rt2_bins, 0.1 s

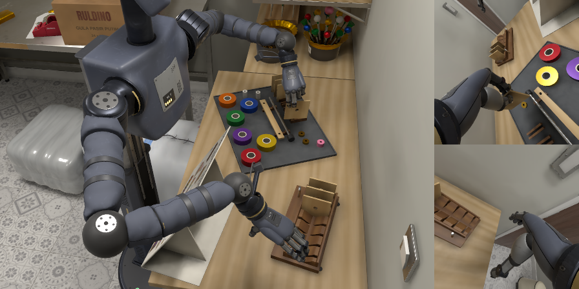R 539 -226 211, 0 0 -100, 100 5 0, 96, tips 15 -23 117, 21 117 118, 4 118 119, -12 118 115, -28 114 95. L 378 386 175, 15 9 -99, -46 89 1, 0, tips 15 -39 124, 24 -54 125, 7 -54 125, -10 -41 57, -22 -42 52. Base. Camera 698 -834 1170, -33 64 -69, 90 43 -4

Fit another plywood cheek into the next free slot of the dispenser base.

0 128 128 128 128 128 128 0 128 128 128 128 128 128 128 128 128 128 128 128 128 128 128 135 113 131 129 127 122 255 128 128 128 128 128 128 128 128 128 127 127 128 128 128 128 128 128 128
